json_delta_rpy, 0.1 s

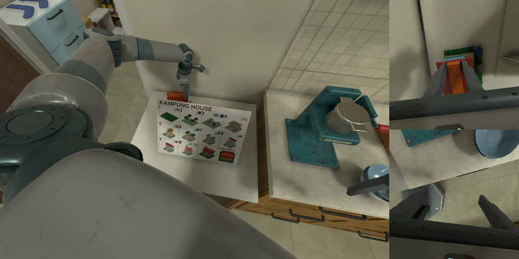R 443 -359 311, 0 0 -100, 0 -100 0, 128. L 643 457 104, 0 0 -100, -86 -50 0, 39. Base. Head 34 58. Camera 113 39 799, 43 30 -85, 56 -83 0

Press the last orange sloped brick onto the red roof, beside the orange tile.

{"left": {"position": {"x": -1.7, "y": 2.2, "z": 12.4}, "grip": 0.31}}
